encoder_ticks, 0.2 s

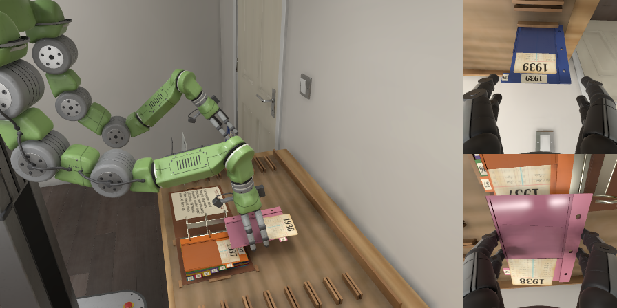R joints 8 10 48 46 40 -112 -60, 626 -257 84, 21 2 -98, 0 100 2, 121, tips 19 -69 147, 18 69 147, -18 68 147, -18 -68 147. L joints 0 6 27 97 141 112 56, 636 208 205, 62 4 -78, -6 100 0, 126, tips 18 75 146, 18 -75 146, -18 -75 146, -18 75 146. Torso joints 792. Base. Camera 427 -989 719, 16 87 -46, 98 -19 -1
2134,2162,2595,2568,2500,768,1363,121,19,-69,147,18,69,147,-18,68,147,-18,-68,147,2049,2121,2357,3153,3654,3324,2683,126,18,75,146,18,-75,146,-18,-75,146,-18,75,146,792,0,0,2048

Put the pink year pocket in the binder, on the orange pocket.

2139,2055,2625,2691,2474,851,1311,106,19,-62,149,18,59,150,-18,57,150,-18,-56,150,2049,2121,2356,3154,3654,3324,2683,126,18,75,146,18,-75,146,-18,-75,146,-18,75,146,792,0,0,2048
